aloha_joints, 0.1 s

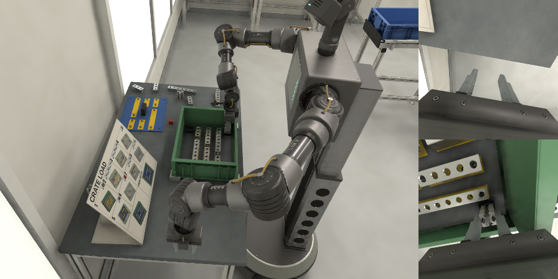R joints 82 19 -120 119 -64 -22 2, 369 -153 56, 0 0 -100, 9 -100 0, 29. L joints 95 67 -124 87 -62 4 22, 449 570 112, 0 0 -100, -100 -4 0, 46. Torso joints 872. Base. Camera 345 1063 1096, 7 -73 -68, -99 -14 5
[1.666, 1.167, -2.161, 1.510, -1.073, 0.063, 0.392, 0.42, 1.436, 0.323, -2.097, 2.072, -1.120, -0.380, 0.037, 0.26, 0.872, 0.000, 0.000, 0.000]

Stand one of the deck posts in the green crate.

[1.666, 1.167, -2.161, 1.511, -1.074, 0.063, 0.393, 0.42, 1.436, 0.323, -2.097, 2.072, -1.119, -0.380, 0.037, 0.39, 0.872, 0.000, 0.000, 0.000]
